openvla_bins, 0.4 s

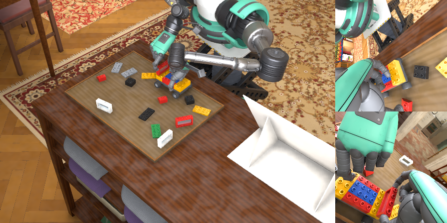R -16 -184 1686, -3 70 72, -68 51 -52, 39, tips 16 10 116, 15 83 117, 6 45 63, -10 43 56, -22 41 51. L 32 -106 1617, -31 67 68, -47 51 -72, 43, tips 15 -7 119, 15 -86 120, 6 -43 74, -10 -40 66, -21 -39 60. Base. Camera 1969, -1 -71 -70

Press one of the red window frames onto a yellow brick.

128 128 128 128 128 128 64 128 130 128 128 127 128 128 128 128 128 128 128 128 128 128 128 129 129 128 128 128 115 128 128 128 128 128 128 128 128 128 128 128 128 128 128 128 128 128 128
